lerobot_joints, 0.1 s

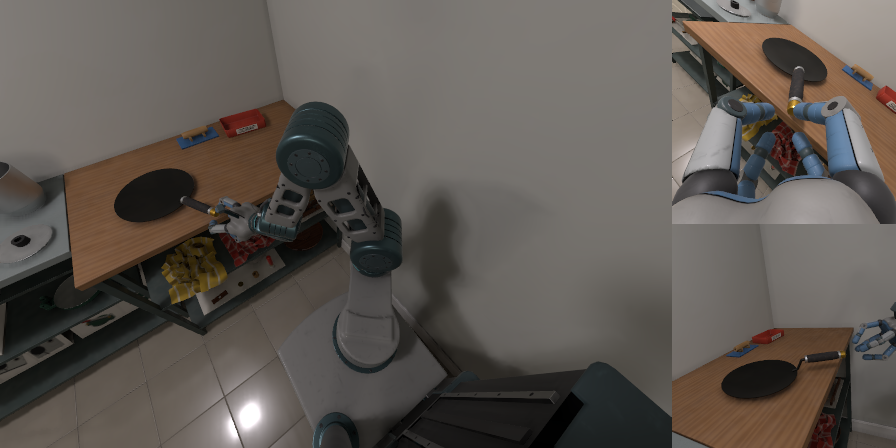R joints 41 -90 20 145 24 -48 138, 562 169 74, 78 48 -41, 35 -87 -35, 42, tips 0 -30 157, 30 0 158, 0 30 158, -31 0 158. Torso joints 517. Base. Camera 1 123 660, 49 -32 -81, -55 -83 0
{"j1.pos": 40.7, "j2.pos": -89.6, "j3.pos": 20.0, "j4.pos": 145.5, "j5.pos": 23.7, "j6.pos": -47.8, "j7.pos": 137.6, "grip.pos": 26, "thumb_x.pos": 0.0, "thumb_y.pos": -30.2, "thumb_z.pos": 157.5, "index_x.pos": 30.4, "index_y.pos": 0.0, "index_z.pos": 157.5, "middle_x.pos": 0.0, "middle_y.pos": 30.5, "middle_z.pos": 157.6, "ring_x.pos": -30.7, "ring_y.pos": 0.0, "ring_z.pos": 157.6, "t1.pos": 517.2, "forward.pos": 0.0, "left.pos": 0.0, "turn_left.pos": 0.0}

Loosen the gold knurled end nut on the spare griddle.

{"j1.pos": 61.4, "j2.pos": -110.1, "j3.pos": 41.3, "j4.pos": 129.9, "j5.pos": 38.4, "j6.pos": -63.1, "j7.pos": 152.3, "grip.pos": 26, "thumb_x.pos": 0.0, "thumb_y.pos": -30.3, "thumb_z.pos": 157.5, "index_x.pos": 30.7, "index_y.pos": 0.0, "index_z.pos": 157.2, "middle_x.pos": 0.0, "middle_y.pos": 30.7, "middle_z.pos": 157.9, "ring_x.pos": -30.4, "ring_y.pos": 0.0, "ring_z.pos": 158.0, "t1.pos": 518.0, "forward.pos": -0.2, "left.pos": 0.0, "turn_left.pos": 0.0}
